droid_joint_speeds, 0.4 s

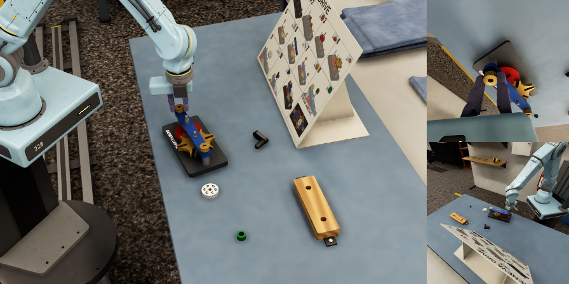R joints -34 36 -17 107 3 46 51, 517 183 80, 0 0 -100, 82 58 0, 22. Torso joints 537. Camera 1345 -785 1064, -46 60 -66, 83 56 -7

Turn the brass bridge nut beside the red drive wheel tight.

[-0.37, 0.11, -0.61, 0.02, 0.52, 0.15, 1.60, 1.00, 0.000]
